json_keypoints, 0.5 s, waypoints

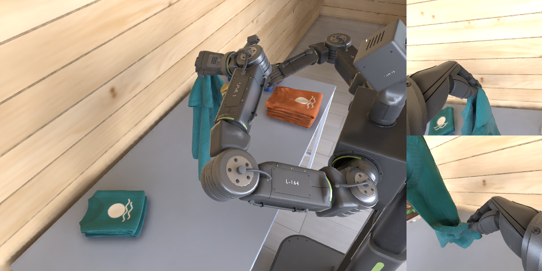R 523 -75 295, 5 79 -61, 97 10 21, 0, tips 11 35 105, 18 41 105, 2 42 107, -10 38 102, -24 39 92. L 540 59 540, 53 -51 -68, -84 -41 -35, 0, tips 11 -35 105, 19 -40 105, 3 -41 107, -11 -38 102, -24 -40 92. Base. Camera 131 719 981, 40 -61 -68, -86 -51 -5
{"right": {"points": [516.8, -170.0, 368.3, 513.0, -76.4, 292.7, 532.5, -74.4, 296.8], "thumb": [10.7, 34.7, 104.7], "index": [18.3, 41.2, 105.2], "middle": [2.4, 42.4, 106.7], "ring": [-10.4, 38.3, 102.4], "little": [-23.5, 39.4, 92.2]}, "left": {"points": [476.3, 120.0, 621.4, 531.6, 55.1, 536.4, 548.4, 63.4, 543.4], "thumb": [10.6, -34.8, 104.5], "index": [18.6, -40.1, 104.9], "middle": [3.3, -41.3, 106.5], "ring": [-10.7, -38.1, 102.5], "little": [-23.5, -40.1, 92.2]}, "base": [0.0, 0.0, 0.000]}

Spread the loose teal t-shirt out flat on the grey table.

{"right": {"points": [518.7, -159.4, 349.6, 511.8, -61.3, 280.1, 531.4, -59.5, 283.5], "thumb": [16.8, 68.2, 85.3], "index": [15.3, 22.5, 95.6], "middle": [4.6, 29.8, 99.6], "little": [-23.6, 39.3, 92.1]}, "left": {"points": [472.5, 111.3, 620.8, 532.6, 48.0, 537.9, 549.0, 57.5, 545.0], "thumb": [17.0, -67.3, 85.9], "index": [14.7, -22.8, 96.0], "middle": [4.4, -28.8, 99.4], "little": [-23.4, -40.4, 92.1]}, "base": [0.0, 0.1, 0.000]}
